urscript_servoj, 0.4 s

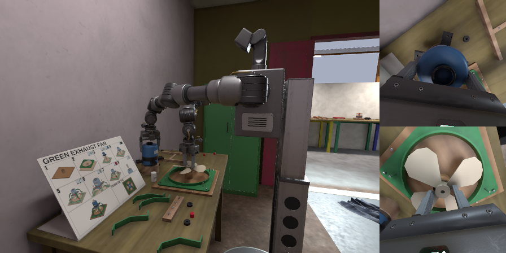R joints 88 -4 -113 102 -68 -7 122, 400 3 91, 0 0 -100, -95 30 0, 48. L joints 90 -13 -118 37 -61 19 -73, 673 -17 152, 15 -13 -98, -65 -76 0, 96. Torso joints 789. Base. Camera 50 949 459, 34 -93 -14, -94 -34 0
servoj([1.5298, -0.0632, -1.9758, 1.7842, -1.1837, -0.1237, 2.1371]) # right
rq_move(144) # right
servoj([1.5727, -0.2273, -2.0616, 0.6409, -1.0587, 0.3360, -1.2773]) # left
rq_move(33) # left
set_torso([0.789])
set_base([0.000, 0.000, 0.0000])

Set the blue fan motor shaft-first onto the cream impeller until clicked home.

servoj([1.5524, -0.0577, -1.9578, 1.8130, -1.1988, -0.1101, 2.1550]) # right
servoj([1.5969, -0.2144, -2.0422, 0.6751, -1.0758, 0.3277, -1.2670]) # left
rq_move(55) # left
set_base([0.000, 0.000, 0.0001])
